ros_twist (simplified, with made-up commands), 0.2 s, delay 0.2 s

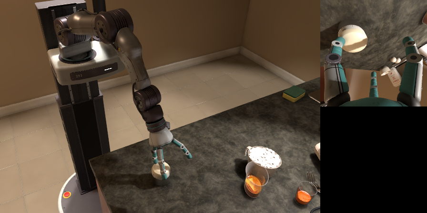R 572 128 1007, 45 11 -89, 83 31 46, 119, tips 0 -68 123, 59 34 123, -59 34 123. Camera 1091 -188 1696, -70 38 -60, 47 88 1

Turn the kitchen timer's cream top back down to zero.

twist: {linear: {x: -0.013, y: 0.014, z: 0.017}, angular: {x: -0.17, y: -0.05, z: 0.38}}
gripper: {position: 0.119}
thumb: {thumb_x: 0.000, thumb_y: -0.005, thumb_z: -0.004}
index: {index_x: 0.000, index_y: 0.000, index_z: 0.000}
middle: {middle_x: 0.000, middle_y: 0.000, middle_z: 0.000}
